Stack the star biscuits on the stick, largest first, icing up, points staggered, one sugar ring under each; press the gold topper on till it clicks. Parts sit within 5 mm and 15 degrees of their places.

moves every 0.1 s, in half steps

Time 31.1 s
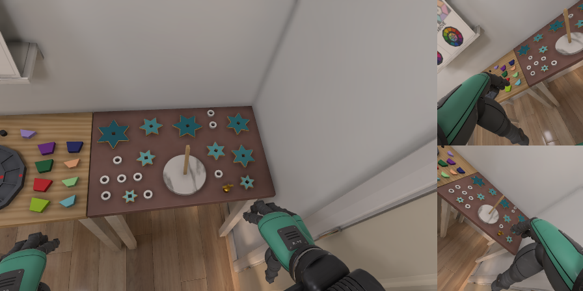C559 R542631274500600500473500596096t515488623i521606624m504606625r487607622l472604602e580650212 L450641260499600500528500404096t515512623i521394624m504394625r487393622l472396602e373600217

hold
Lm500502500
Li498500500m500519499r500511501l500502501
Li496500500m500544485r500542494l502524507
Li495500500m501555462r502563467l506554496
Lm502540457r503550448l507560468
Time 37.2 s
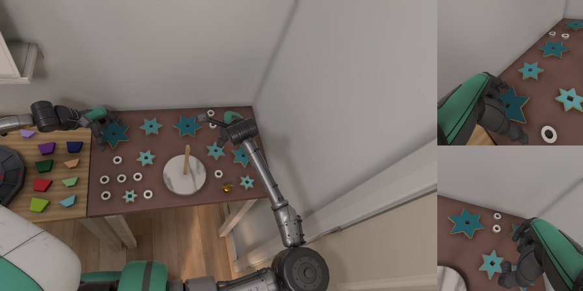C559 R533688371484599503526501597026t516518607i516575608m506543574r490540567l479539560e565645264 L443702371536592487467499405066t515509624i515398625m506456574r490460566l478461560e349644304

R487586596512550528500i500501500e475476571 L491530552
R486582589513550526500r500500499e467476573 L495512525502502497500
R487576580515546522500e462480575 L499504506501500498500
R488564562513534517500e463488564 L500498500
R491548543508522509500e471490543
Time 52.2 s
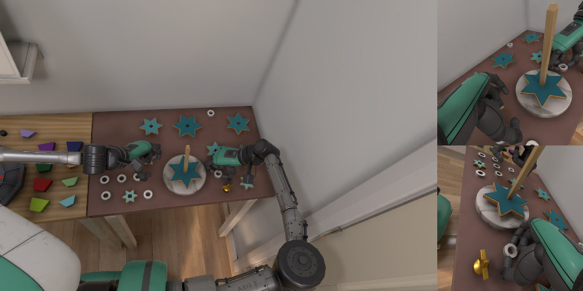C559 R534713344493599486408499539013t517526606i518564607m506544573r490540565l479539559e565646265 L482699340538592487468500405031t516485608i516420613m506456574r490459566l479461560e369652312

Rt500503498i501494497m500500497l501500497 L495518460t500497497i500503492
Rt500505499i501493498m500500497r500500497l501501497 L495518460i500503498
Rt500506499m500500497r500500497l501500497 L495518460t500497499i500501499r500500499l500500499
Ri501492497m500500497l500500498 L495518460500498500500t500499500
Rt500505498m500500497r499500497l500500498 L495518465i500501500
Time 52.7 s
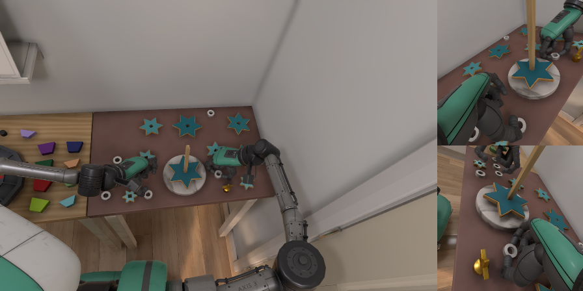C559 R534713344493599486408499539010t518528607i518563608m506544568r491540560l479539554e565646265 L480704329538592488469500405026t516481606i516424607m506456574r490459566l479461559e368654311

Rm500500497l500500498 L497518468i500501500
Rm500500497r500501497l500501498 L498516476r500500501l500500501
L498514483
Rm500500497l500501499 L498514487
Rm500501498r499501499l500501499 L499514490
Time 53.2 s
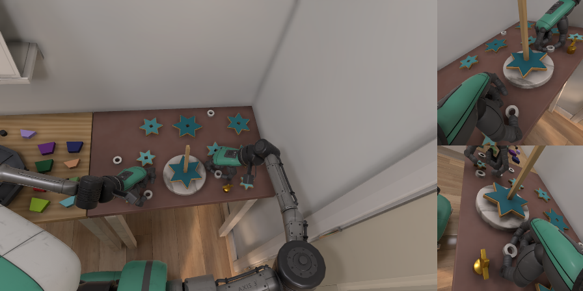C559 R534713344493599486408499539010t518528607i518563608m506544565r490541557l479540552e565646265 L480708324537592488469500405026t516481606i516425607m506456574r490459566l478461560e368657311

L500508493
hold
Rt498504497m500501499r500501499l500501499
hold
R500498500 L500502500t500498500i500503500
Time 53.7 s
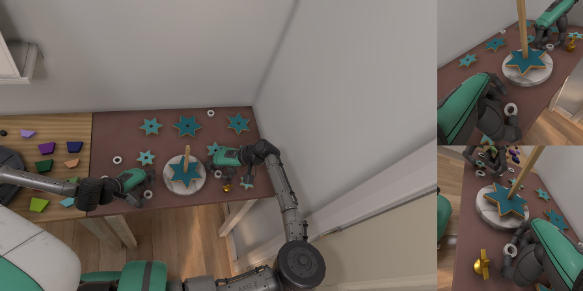C559 R534713344493599486408499539011t518529607i518563608m506545562r490542556l478542551e565646265 L480709323537592488469500405026t516481606i516425607m506456574r490459566l478461560e368657311

R498480499498502499500 L498514499499498502500t501492500i501508500
R493456500498504499500 L498528496t501489500i501512500
R480430502500514500500 L498522496t501491500i501511500
R468412504499524502500 L497510498i501505500
R458398506496530502500 L498502499502500501500t500502500i500500499
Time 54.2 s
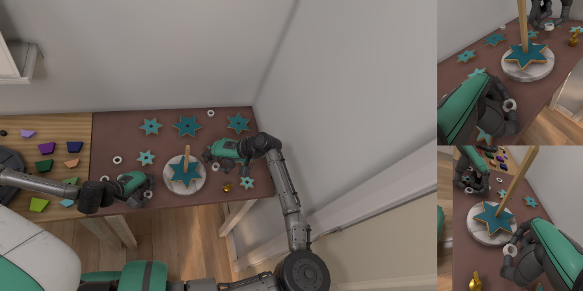C559 R529697345491599486414499550010t518529606i518563608m506545562r490542556l478542551e566646261 L479713323537592488470499405011t518472607i518436608m506457574r490459567l478461560e368660311

R452394507495532501500 Lt499503498i500503498m500500499r500500498l501499499
R452394507496534502500 Lt499500498i501506497m500500497r500500497l501500497
R452396507496534502500 Lt500497498l501500497
R453398505496532502500 Lt501495499i501506499m500500497r500500497l501500497
R453406505498530503500 Lt500494498m500500497r500500497l501500497
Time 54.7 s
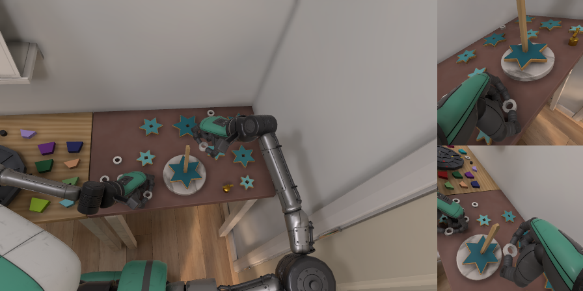C559 R516669347485598486433500574010t518529606i518563608m506545562r490542556l478542551e566642260 L479713323536592488470500405011t518473606i518437607m506456570r491459563l480461556e368659311

R460426505498522503500 Lt500494498i501508498m500500497
R468448503499514502500e494480510 Lt499497498i501506498m500500497r499500497l500500498
R483472502e496492511 Lt499498498m500500497l500500498
R493492500 Lm500500497r500500497l500500498
Lt499497498m500500497r500499497l500499498
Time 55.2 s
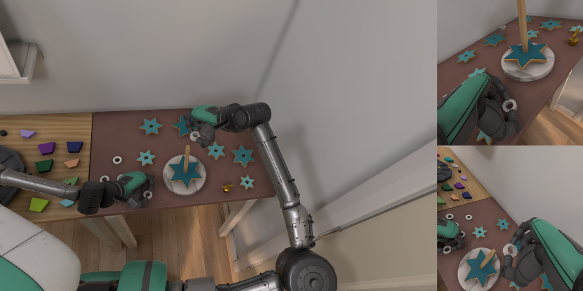C559 R510659347483598487439500580010t518529606i518563608m506545562r490542556l478542551e564638262 L479713323536592488470500405010t518472607i518437608m506456566r490460559l479461553e368659311

hold
Lt499496497i501507497m500499498
R493500489 Lt499495497i501508497r500499499l500499499
R487502479 Lm500499499
R484504475 Lr500499499l500499499
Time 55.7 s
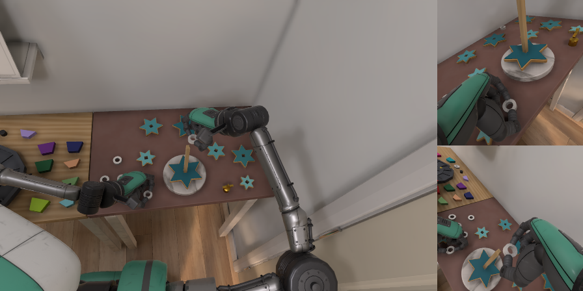C559 R508660344483598487439500580010t518529606i518563608m506545562r490542556l478542551e565639261 L479713323536592488470500405010t518472607i518437608m506455563r490458556l478459551e368659311

R484504479 Lr499499499
R489504487
R493504492498500499500
R496508495
R499512497499500502500
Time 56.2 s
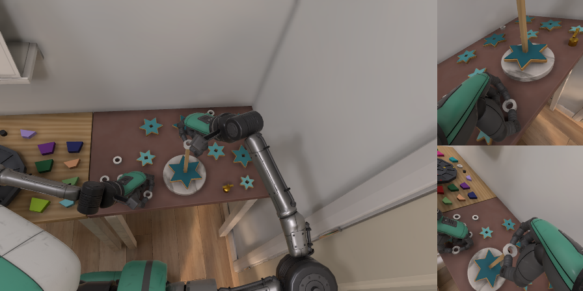C559 R506661342483598487439500580010t518529606i518563608m506545562r490542556l478542551e566641259 L479713323536592488470500405010t518472607i518437608m506455563r490458556l478459551e368659311

R502522501491500511500
R502530501484500521500t498503498i502491496r500501500
R502546501483500522500
R502564501486502520500
R500582500491500511500
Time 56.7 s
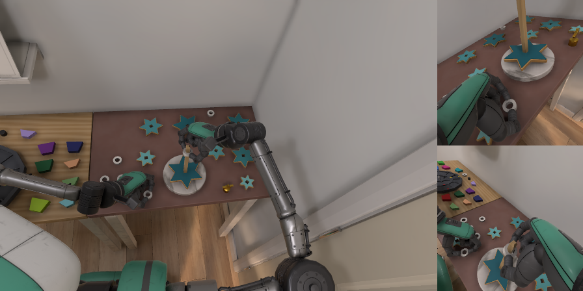C559 R506674341468591475440500580011t517529607i518564609m506545562r490543556l478542551e566644258 L479713323536592488470500405010t518472607i518437608m506455563r490458556l478459551e368659311

R500592500497500505500 L500502500
R501598498
R501596498
R500582500
R500566500
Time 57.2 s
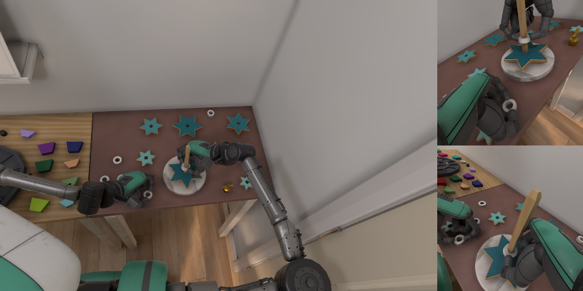C559 R506698341467591474439500580011t517529607i518564609m506545562r490543556l478542551e567648257 L479713323536592488470500405010t518472607i518437608m506455563r490458556l478459551e368659311

R500548500
R501532498
R501516498
hold
R500502500
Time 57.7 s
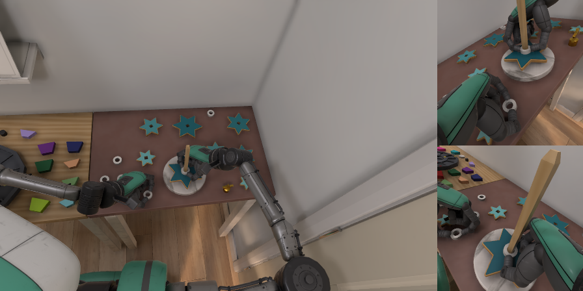C559 R506703341467591475440500580011t517529607i518564609m506545562r490543556l478542551e567649258 L479713323536592488470500405010t518472607i518437608m506455563r490458556l478459551e368659311

hold
Rt500502499i501492496
R500500500t500501499i500497499
R500496500t500499500i500501500
hold
R500494500t499498500i500502500
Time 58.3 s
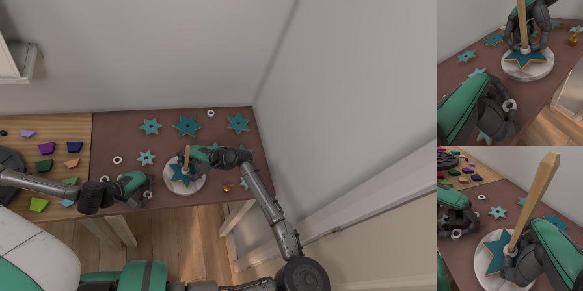C559 R506703341467591475440500580013t517527607i518565609m506545562r490543556l478542551e567649258 L479713323536592488470500405010t518472607i518437608m506455563r490458556l478459551e368659311

R500490500t499497500i500502500
R502486501t499494501i499506500m500499502r500499501l500499501
R513480510t500496500i499505499m500498506r500500503
R526476519t500499499i499503499m500498507r500499504l501498505
R539478532t501501499m500499507r500497504l501499504
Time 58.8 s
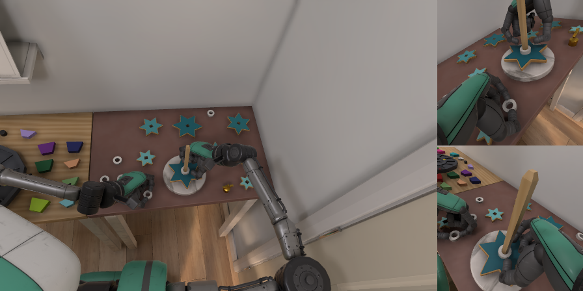C559 R508699343467591475440500580020t516522607i517571608m506543568r490542559l478541553e566648258 L479713323536592488470500405010t518472607i518437608m506455563r490458556l478459551e368659311

R548482537501500498500m500500506r500498505l501499506
R544486532r500499505
R531490522l500499503
R515494513r500500502
R504498505m500500501l500500501
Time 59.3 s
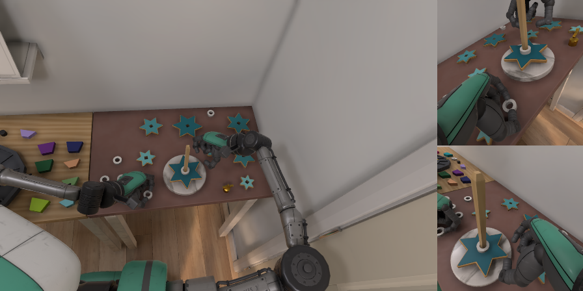C559 R518696350467591475440500580019t517523606i517571608m506543574r490540565l478539559e565644263 L479713323536592488470500405010t518472607i518437608m506455563r490458556l478459551e368659311

Rr500500501
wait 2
Rt500498504i499503506
Rt501489513i498514514
Rt502476517i498526515
Rt498469511i500528508
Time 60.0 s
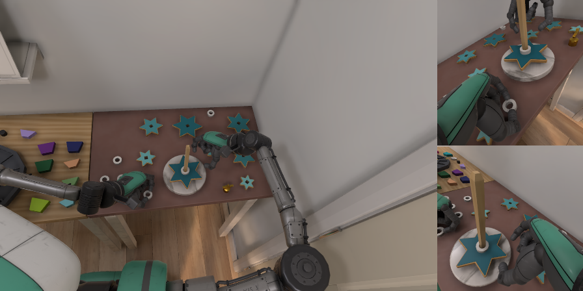C559 R518696350467591475440500580039t518511620i514587623m506543574r490540566l478539559e565644263 L479713323536592488470500405010t518472607i518437608m506455563r490458556l478459551e368659311

Rt498477503
Rt498489499i501507499
Rt499496499
hold
hold
R499500502t500502501i500498501
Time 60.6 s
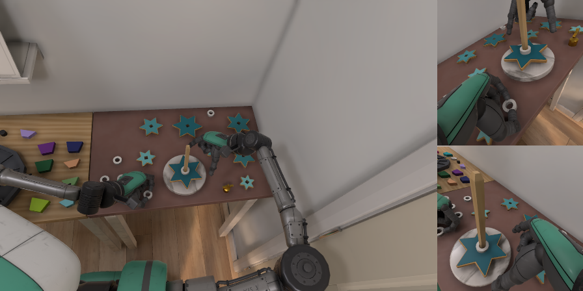C559 R518696350467591475440500580071t515488623i515605624m506543574r490540566l478539559e565644263 L479713323536592488470500405010t518472607i518437608m506455563r490458556l478459551e368659311

R495502518500508500500t500506502i500494502
R490506538500518500500e494492522
R482510563500528500500i500497501e486482536 Lt498496497i502509496r500499500
R476512586501538498500t500501500e477472552
R473512600501544498500e469468563
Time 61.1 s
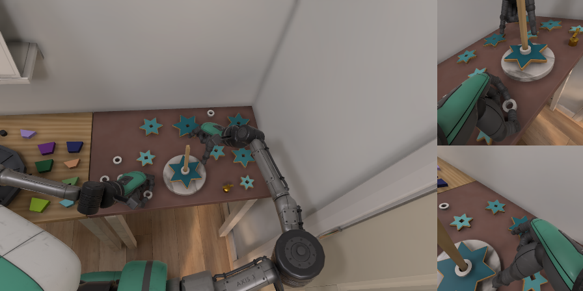C559 R515697361464591480453500588063t515494625i515600626m506543574r490540566l478539559e562640271 L479713323536592488470500405010t518472607i518437608m506455563r490457556l478459551e368659311

R471514603501546498500
R471518599503546499500
R474522589503542499500
R482526563503530499500
R489526540503518499500
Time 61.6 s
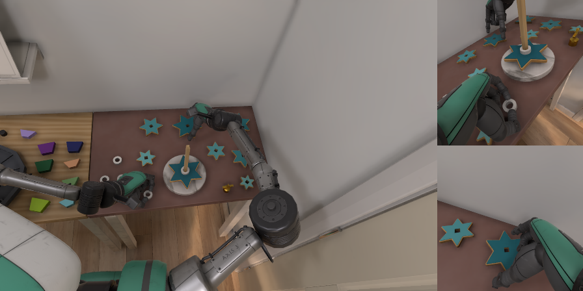C559 R507703387460591496491501600063t515494625i515600626m506543574r490540566l478539559e550633288 L479713323536592488470500405010t518471607i519437608m506455563r490457556l478459551e368660311

R496518519
hold
R502500501500502500500
hold
hold
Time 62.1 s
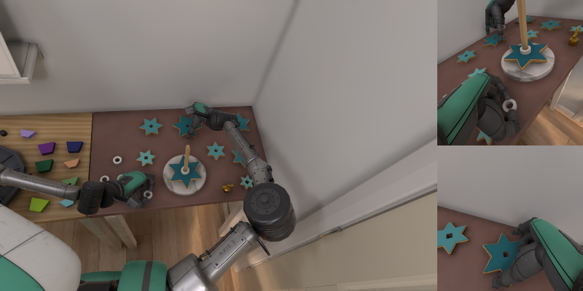C559 R507705390460591498495500600063t515494625i515600626m506543574r490540566l478539559e549633290 L479713323536592488470500405010t518471607i519437608m506455563r490457556l478459551e368660311

R497514501t500502500
R497528501500502500500t500508500i500494500
R499524502t500511500i500490500
R499510502t500511499i500490499
R501510498t499512500i499489500
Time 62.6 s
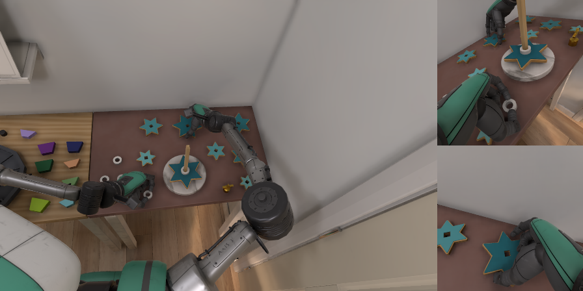C559 R506708390459591499496500600051t516501624i516593625m506543574r490540566l478539559e548634291 L479713323536592488470500405010t517471607i519437608m506455563r490457556l478459551e368660311

R501510498t498503500i499498500
Rt499508501i500492501m500500499r500500499l500500499
Rt499513500i500487500m500500497r500500497l501500497
Rt499515500i500485500
Rm500500497r500500497l501501497
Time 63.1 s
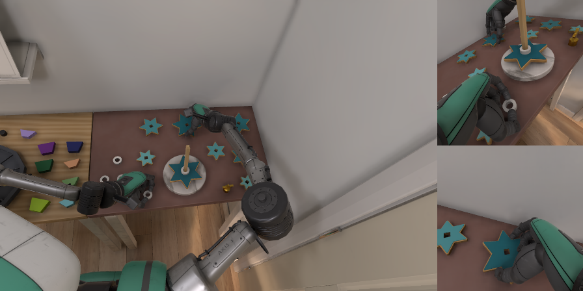C559 R506708391459591499496500600041t517508625i516586626m506543572r490540563l479539557e548634291 L479713323536592488470500405010t517471607i519437608m506455563r490457556l478459551e368660311

Rt498514499i500487499m500500497r500500497l501500498
Rt499513499m500500497l500500498
R501506498t499514499m500500497r500500497l500500498
R500484496500496500500
R500454493500490500500t499514499i501486499m500500497r500501497l500501498
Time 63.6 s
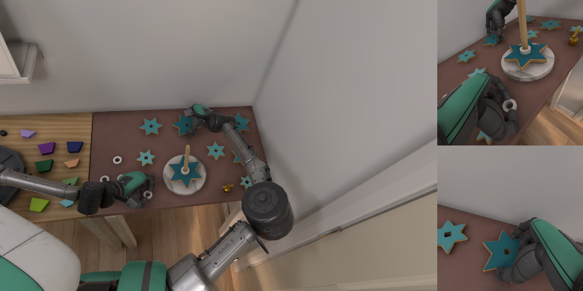C559 R506707390459591498495500600040t516509625i515585625m506543568r490540559l479540554e548634291 L479713323536592488470500405010t518471607i519437608m506455563r490457556l478459551e368660311

R498426483500474500500
R497416466500458500500m500500497l500501498
R497412457500446500500r500501499
R496406451499440502500
R495404449497438501500t501514499m500501499r499501499l500501499
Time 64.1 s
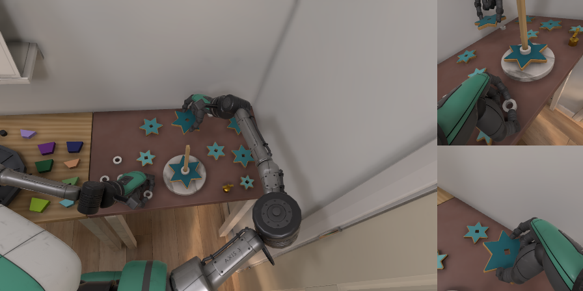C559 R505685381463592483458500591040t515509624i515585625m506543564r490541557l478541551e552634286 L479713323536592488470500405010t517471607i519437608m506455563r490457556l478459551e368660311

R493404448497436501500
R491404447499436502500 Lt500496498
R492406445499436502500m500501499r500501499
R491414439498438499500
R492426433498442499500
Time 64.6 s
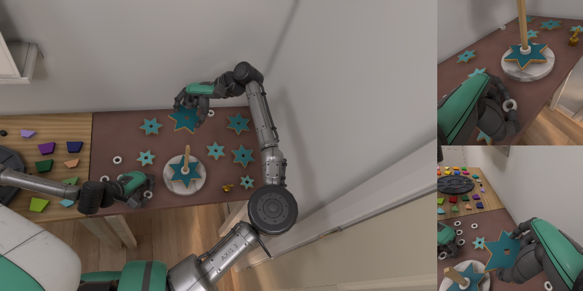C559 R504661365479592466416500554041t516509624i515585625m506545563r490542556l478542551e547629290 L479713323536592488470500405010t518472607i519437608m506455563r490457556l478459551e368660311

R493452436497456501500
R495478444497472501500
R497494466497486501500
hold
hold
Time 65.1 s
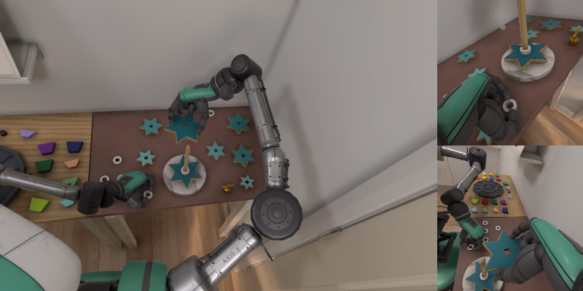C559 R503655354487591462406500533041t516509624i515585625m506545562r490543556l478542551e548627288 L479713323536592488470500405010t518472607i519437608m506455563r490457556l478459551e368660311

R500500500
R502500497
R508498477 L500500500
R513500457500502500500t502514499
R515500449500504500500 L500500500502498501500
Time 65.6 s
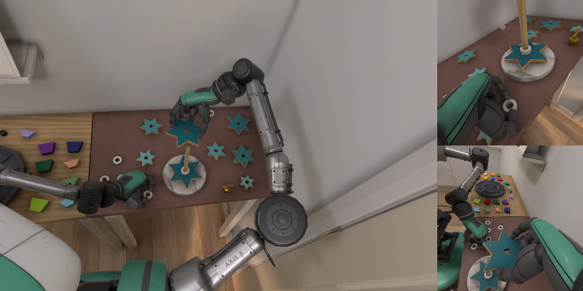C559 R505655349487591462406500533041t516509625i515585625m506545562r490543556l478542551e552628283 L479713323536592488470500405010t518472607i519437608m506455563r490457556l478459551e368660311

R512500454
R509502468500502500500
R505502482 L500500500
R502506492
R501512498
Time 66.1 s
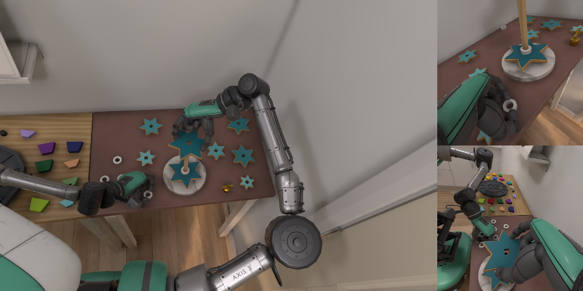C559 R507656342486591462406500535041t517509625i515585625m506545562r490543556l478542551e557631276 L479713323536593489470500404010t518472607i519437608m506455563r490457556l478459551e368659311

R500520500
R498528499
R498542499
R500560500
R501576498
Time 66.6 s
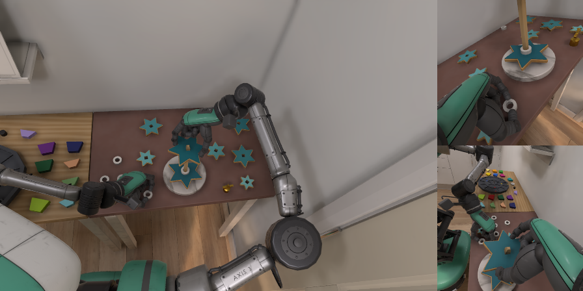C559 R507666342486591462406500535041t517509624i515585625m506545562r490543556l478542551e558634276 L479713323536593489470500404010t518472607i519437608m506455563r490457556l478459551e368659311

R501588498 L500496500
R501592498 L502478501
R501590498 L506456506
R501576498 L520430518
R501562498 L533412535498502499500
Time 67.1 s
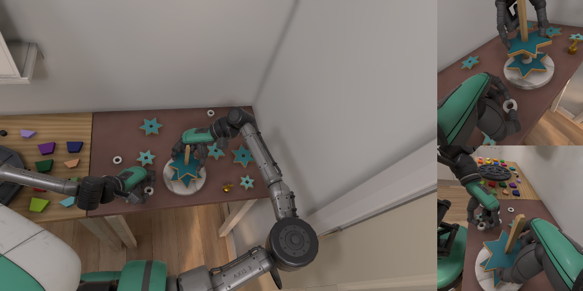C559 R507689342486591461406500535041t516510624i515586625m506545562r490543556l478542551e560639276 L481705325536593489471500404010t518472607i519437608m506455563r490457556l478459551e370655312

R501546498 L541402544
R501530498 L544398548499500497500
R501514498 L544394548499500497500
R501504498 L544396548
L545398546499500497500
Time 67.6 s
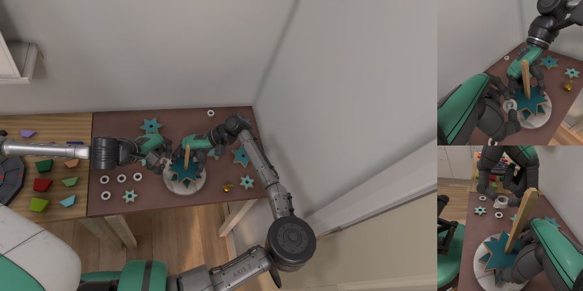C559 R507696342486591462406500535040t516510624i515586625m506545562r490543556l478542551e560641276 L492677338537592488470499405010t518472607i519437608m506455563r490457556l478459551e381643313

L543406545
R501500498 L535424539
L526446527501500498500e531468490
L514472512e516476493
L504490505501500498500
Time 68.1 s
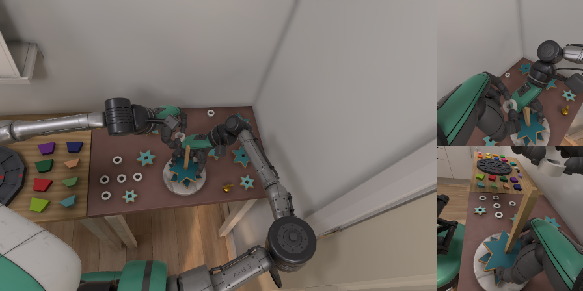C559 R507696342486591462406500535040t516510624i515586625m506545562r490543556l478542551e560641276 L501660347538591487470499405010t518472607i519437608m506455563r490457556l478459551e392634311

hold
hold
R501498498t501509500i500489500
R501496498t500503500i500496500
Rt500499500i500501500
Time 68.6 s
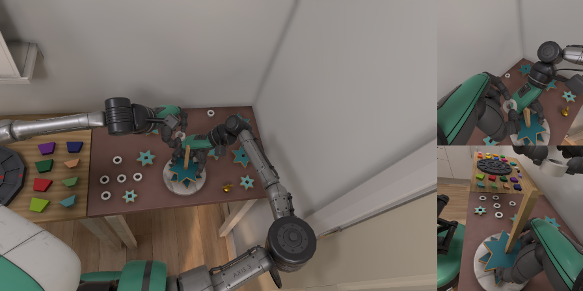C559 R507696342486591462406500535041t516510625i515586625m506545562r490543556l478542551e560641276 L501660347539591488470500405010t518472607i519437608m506455563r490457556l478459551e392634311

R500494500t500499500
R500490500t500498500i500501500
R501486503t500497500i500502500
R507482516t500494500i500505500m500499502r500499501l500499501
R512478532t499489500i500509500m500499505r500497503
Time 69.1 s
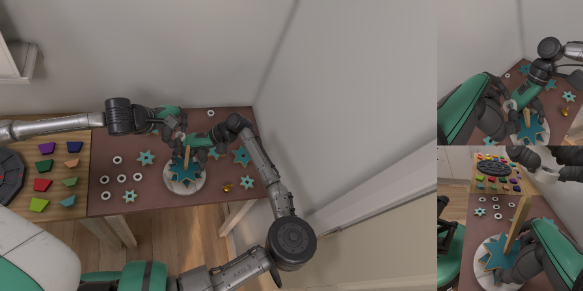C559 R507694342486591462406500535045t516507625i515589625m506545563r490543556l478542551e559640277 L501660347539591488470500405010t518472607i519437608m506455563r490457556l478459551e392634311

R517480539500510500500i500507500m500500506r500498506l501498505
R521484540500522500500i500503500m500500506l501499503
R528488536500536500500m500500506r500500503l501499506
R529490533500546500500m500499505r500500502
R532494532501552498500r500500502l500499504
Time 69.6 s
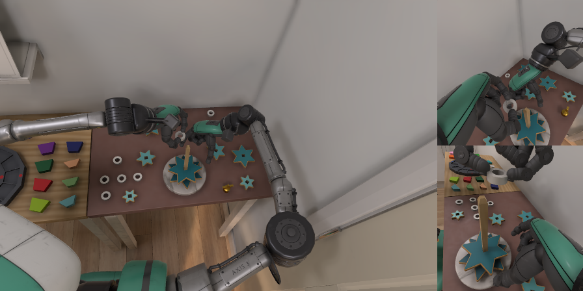C559 R514689354477591466418500557059t515497625i515597625m506544573r490540562l479540558e559639277 L501660347539591488470500405010t518472607i519437608m506455563r490457556l478459551e391634311

R532494532501554498500r500500502
R532494532503556499500r500500502
R533494531502558501500r500500502
R533496531500558500500
R533496531501556498500
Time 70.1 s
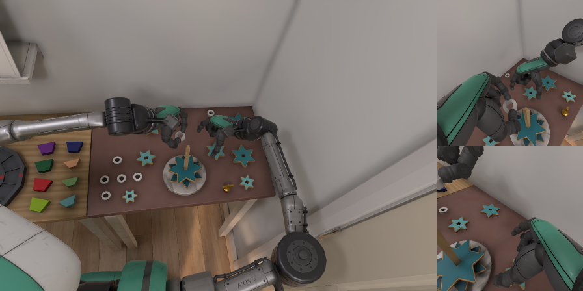C559 R522688363463591482457501590058t515497625i515597625m506543574r490540565l478539560e563641268 L501660347539591488470500405010t518472607i519437608m506455563r490457556l478459551e391634311

R531496530501556498500
R531498530500556500500
R530502531500556500500e507512488
R529504530501556498500
R530508529501558498500
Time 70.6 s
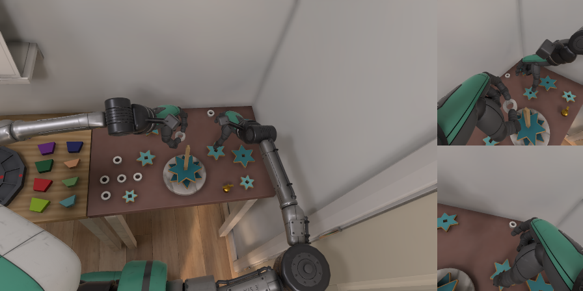C559 R530688372459591503508501600058t515497625i515597625m506543574r490540566l478539560e565643263 L501660347539591488470500405010t518472607i519437608m506455563r490457556l478459551e391634311

R529508530501558498500
R527510529500556500500
R525514528500556500500
R527516529501558498500
R527518529499558497500
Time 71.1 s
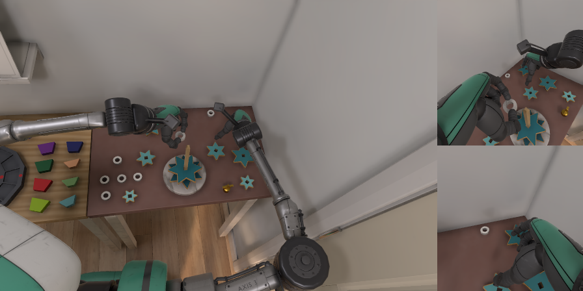C559 R537691380465591521552500585058t515497625i515597625m506543574r490540566l478539560e563639267 L501660347539591488470500405010t518472607i519437608m506455563r490457556l478459551e392634311

R525520528498558499500
R525522528498558499500
R523522529501558498500e467480557
R523520529501558498500
R523522529500558500500
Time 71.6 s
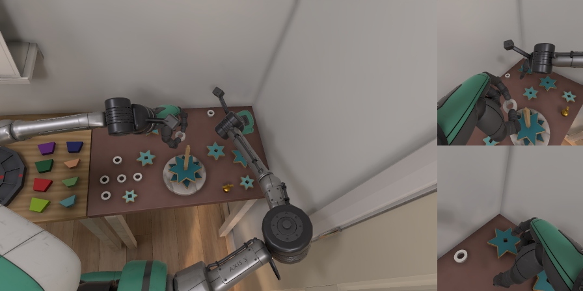C559 R546697389483591537591500542058t515497625i515597625m506543574r490540566l478539560e555633281 L501660347539591488470500405010t518472607i519437608m506455563r490457556l478459551e392634311

R523522529500556500500
R521524528498554499500
R518524524498550499500
R514524520501536498500
R510522515501522498500
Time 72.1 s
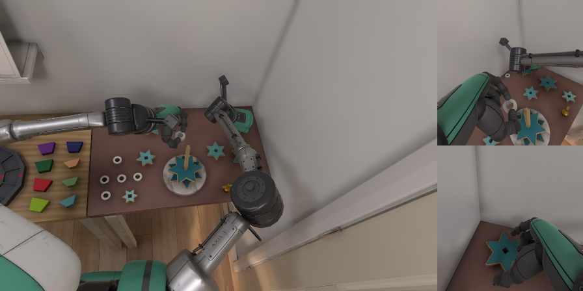C559 R552703396501591540600500498058t515497625i515597625m506543574r490540566l478539560e542634298 L501660347539591488470500405010t518472607i519437608m506455563r490457556l478459551e392634311

R508514507500512500500
R502504501500504500500
hold
R500498500
R500502500t500502500i500496500 L502500497
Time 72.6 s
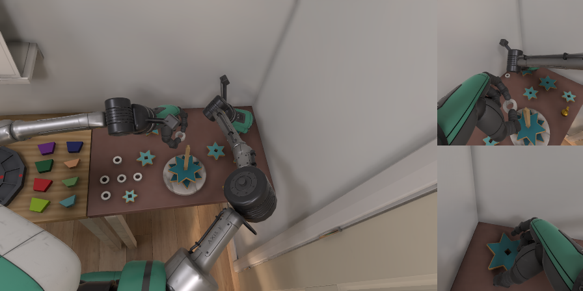C559 R552705397503591541600500493058t515497625i515597625m506543574r490540566l478539560e539635300 L501660347539591488470500405010t518472607i519437608m506455563r490457556l478459551e391634311

R502510497500498500500t500508500i500491500 L510500490e505488496
R506518494500496500500t500511500i500487500 L522500482e512474491
R506514494t500511500i500488500 L526502478e513472489
R502508497t500511500i500495500 L523506481e512478491
Ri500495500 L514506487e508484493
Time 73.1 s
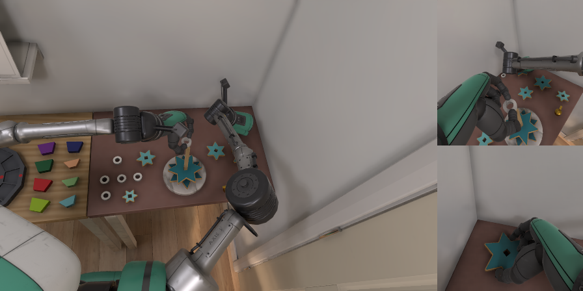C559 R553708396502591541600500495040t516508625i515583625m506543574r490540566l478539560e540636299 L506661343539591488470500405010t518472607i519437608m506455563r490457556l478459551e395629309

Rt499503500i500494500 L508506493e505492496
Rt499507500i501489500m500500497r500501498l501501498 L504508498e503498499
Rt500511499i501486499r500500497 L503512499e502502501
Rt500512499m500500497r500500497l501500497 L500522500e496506502
Rt500514499i501487499m500500497r500500497l501500498 L500528500
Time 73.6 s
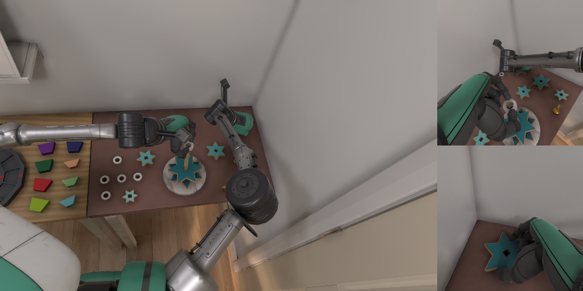C559 R553708396502591541600500495038t516509625i515581626m506544571r490540563l479540557e540636299 L507664342539591488470500405010t518472607i519437608m506455563r490457556l478459551e395629309

Ri501486498m500500497r500500497l500500498 L500542500
Rm500500497r500500497l500500498 L502554501e497532510
L502570501e496542511
Rm500500497r500501497l500501498 L502582501e497544510
L502588501e499558511
